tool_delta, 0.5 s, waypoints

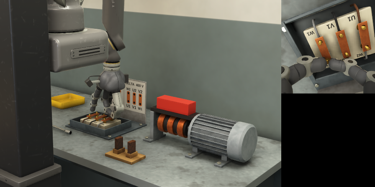R -102 522 1640, -1 100 3, -47 -3 88, 2, tips 0 -15 158, 30 107 170, 0 11 160, -30 106 171. Base. Camera 573, 0 26 97, 100 -1 0

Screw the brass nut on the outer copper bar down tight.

R500499500500501457506t500497500i500505497m500503500r500505497 B500500500
